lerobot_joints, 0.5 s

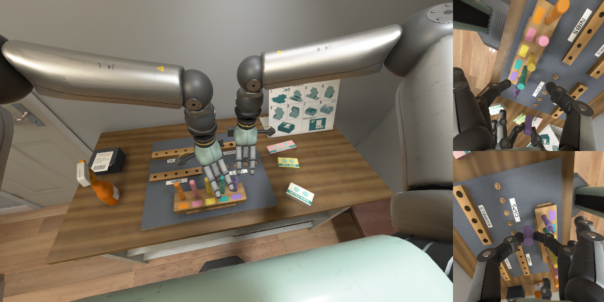R joints 113 30 -115 109 -71 16 -6, 494 -140 226, -3 1 -100, -99 12 3, 13, tips 0 -17 144, 23 82 144, 0 14 146, -23 78 145. L joints 110 10 -107 107 -70 17 27, 439 -13 232, -4 -3 -100, 94 35 -5, 59, tips 0 39 145, 23 -102 130, 0 -38 146, -23 -102 129. Torso joints 841. Base. Camera 132 -14 713, 62 -11 -78, -17 -98 0
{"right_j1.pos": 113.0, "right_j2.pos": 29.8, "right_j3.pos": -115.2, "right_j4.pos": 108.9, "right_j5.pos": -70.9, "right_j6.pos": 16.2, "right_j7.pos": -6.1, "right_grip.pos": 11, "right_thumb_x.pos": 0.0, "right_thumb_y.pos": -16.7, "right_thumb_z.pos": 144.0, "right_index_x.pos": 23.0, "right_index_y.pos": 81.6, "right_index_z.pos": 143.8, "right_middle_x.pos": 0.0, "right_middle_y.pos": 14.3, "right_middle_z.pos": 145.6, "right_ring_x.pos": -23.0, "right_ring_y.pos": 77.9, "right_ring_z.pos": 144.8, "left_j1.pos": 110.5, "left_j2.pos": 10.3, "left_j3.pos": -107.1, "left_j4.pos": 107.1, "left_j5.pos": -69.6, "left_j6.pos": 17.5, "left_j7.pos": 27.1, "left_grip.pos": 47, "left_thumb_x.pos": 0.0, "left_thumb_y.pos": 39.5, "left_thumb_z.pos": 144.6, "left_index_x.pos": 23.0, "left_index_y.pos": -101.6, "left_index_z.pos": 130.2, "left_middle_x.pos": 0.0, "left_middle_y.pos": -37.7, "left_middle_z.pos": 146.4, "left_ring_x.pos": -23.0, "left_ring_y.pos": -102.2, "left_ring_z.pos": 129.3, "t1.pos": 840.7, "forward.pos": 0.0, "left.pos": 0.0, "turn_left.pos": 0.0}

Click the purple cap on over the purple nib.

{"right_j1.pos": 112.3, "right_j2.pos": 27.2, "right_j3.pos": -112.8, "right_j4.pos": 118.7, "right_j5.pos": -69.7, "right_j6.pos": 13.8, "right_j7.pos": 2.9, "right_grip.pos": 0, "right_thumb_x.pos": 0.0, "right_thumb_y.pos": -4.2, "right_thumb_z.pos": 139.2, "right_index_x.pos": 23.0, "right_index_y.pos": 81.9, "right_index_z.pos": 143.7, "right_middle_x.pos": 0.0, "right_middle_y.pos": -5.7, "right_middle_z.pos": 136.6, "right_ring_x.pos": -23.0, "right_ring_y.pos": 78.7, "right_ring_z.pos": 144.5, "left_j1.pos": 116.1, "left_j2.pos": 27.8, "left_j3.pos": -111.2, "left_j4.pos": 117.9, "left_j5.pos": -70.8, "left_j6.pos": 17.8, "left_j7.pos": 19.1, "left_grip.pos": 47, "left_thumb_x.pos": 0.0, "left_thumb_y.pos": 39.3, "left_thumb_z.pos": 144.6, "left_index_x.pos": 23.0, "left_index_y.pos": -102.7, "left_index_z.pos": 129.0, "left_middle_x.pos": 0.0, "left_middle_y.pos": -38.1, "left_middle_z.pos": 146.4, "left_ring_x.pos": -23.0, "left_ring_y.pos": -101.8, "left_ring_z.pos": 129.1, "t1.pos": 839.8, "forward.pos": -0.1, "left.pos": 0.2, "turn_left.pos": 0.0}
